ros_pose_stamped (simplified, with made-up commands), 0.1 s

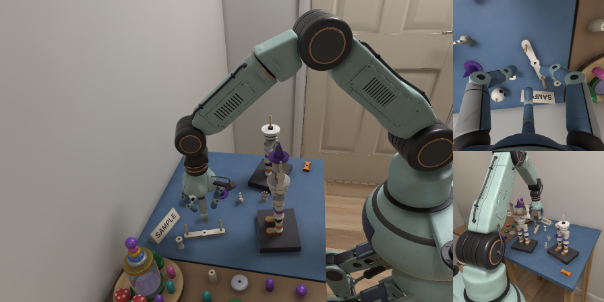R 500 145 889, -1 0 -100, 63 78 0, 44, tips 0 -30 147, 26 15 146, -26 15 146. Base. Camera 241 736 1549, 23 -78 -59, -97 -23 -8
pose: {position: {x: 0.5003, y: 0.1449, z: 0.8890}, orientation: {x: -0.334, y: -0.942, z: 0.002, w: 0.002}}
gripper: {position: 0.0442}
thumb: {thumb_x: 0.0000, thumb_y: -0.0301, thumb_z: 0.1466}
index: {index_x: 0.0262, index_y: 0.0149, index_z: 0.1461}
middle: {middle_x: -0.0260, middle_y: 0.0149, middle_z: 0.1462}
base: {forward: 0.0000, left: 0.0000, turn_left: 0.000}

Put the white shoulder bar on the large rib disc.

pose: {position: {x: 0.5072, y: 0.1574, z: 0.8800}, orientation: {x: -0.355, y: -0.935, z: 0.000, w: -0.001}}
gripper: {position: 0.0444}
thumb: {thumb_x: 0.0000, thumb_y: -0.0301, thumb_z: 0.1467}
index: {index_x: 0.0266, index_y: 0.0150, index_z: 0.1462}
middle: {middle_x: -0.0264, middle_y: 0.0150, middle_z: 0.1463}
